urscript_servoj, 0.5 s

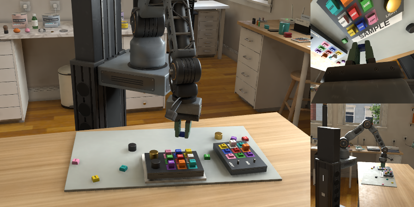R joints 51 42 106 0 33 29, 341 -347 900, 0 0 -100, -98 -18 0, 17. Torso joints 572. Base. Camera 664 -1268 1392, -38 84 -38, 91 41 1
servoj([0.8891, 0.7274, 1.8448, -0.0021, 0.5715, 0.5000])
rq_move(209)
set_torso([0.572])
set_base([0.000, 0.000, 0.0000])

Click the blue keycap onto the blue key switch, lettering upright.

servoj([0.6943, 0.7992, 1.7207, 0.0032, 0.6233, 1.4693])
rq_move(255)
set_base([0.000, 0.000, 0.0003])
